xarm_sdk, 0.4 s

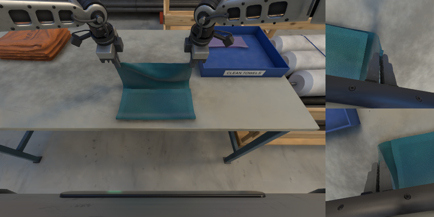R 553 -118 975, 23 0 -97, -97 0 -23, 3. L 554 179 976, 23 0 -97, 97 1 23, 4. Base. Head 0 57. Camera 110 0 1336, 54 0 -84, 0 -100 0
right.set_servo_cartesian([553.4, -117.8, 974.8, -166.8, 0.0, -89.9])
right.set_gripper_position(19)
left.set_servo_cartesian([553.8, 178.7, 975.9, 166.7, 0.1, 90.3])
left.set_gripper_position(34)
base.move(0.0, 0.0, 0.0)
head.move(-0.1, 57.3)

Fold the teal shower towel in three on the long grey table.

right.set_servo_cartesian([517.3, -119.5, 951.8, -162.1, 0.0, -89.9])
right.set_gripper_position(0)
left.set_servo_cartesian([518.3, 177.2, 952.5, 162.1, 0.1, 90.3])
left.set_gripper_position(18)
base.move(-0.2, 0.0, 0.0)
head.move(0.0, 57.3)
